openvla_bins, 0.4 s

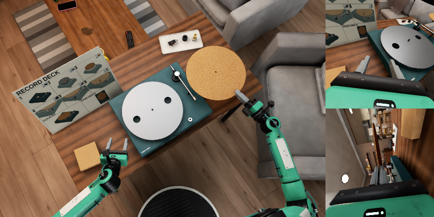R 353 -74 1162, -66 -72 22, 0 29 96, 3. L -202 149 1118, 4 -64 77, 100 4 -1, 60. Base. Camera 1247, 0 -29 -96

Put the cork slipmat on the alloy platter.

61 165 113 128 123 112 0 128 128 128 128 128 128 138 128 128 128
